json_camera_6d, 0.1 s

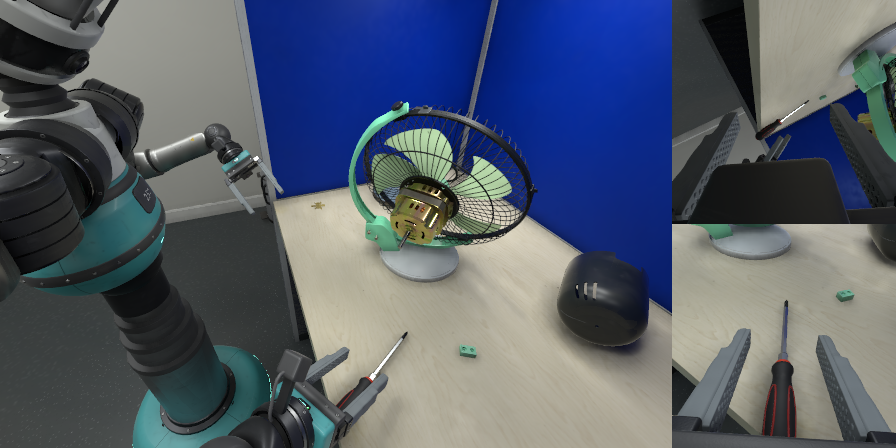R 35 211 452, 60 -6 80, 77 33 -55, 58. L -183 -62 801, 61 77 -19, 79 -61 9, 80. Camera 507, -3 -81 -58
{"right": {"position": [0.035, 0.211, 0.452], "rotation": [0.231, -0.941, -0.247, 0.770, 0.332, -0.545], "gripper": 0.058}, "left": {"position": [-0.183, -0.062, 0.801], "rotation": [0.042, 0.206, 0.978, 0.790, -0.606, 0.093], "gripper": 0.080}}

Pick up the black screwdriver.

{"right": {"position": [0.032, 0.216, 0.451], "rotation": [0.175, -0.926, -0.336, 0.775, 0.340, -0.533], "gripper": 0.058}, "left": {"position": [-0.183, -0.062, 0.801], "rotation": [0.042, 0.206, 0.978, 0.790, -0.606, 0.094], "gripper": 0.080}}
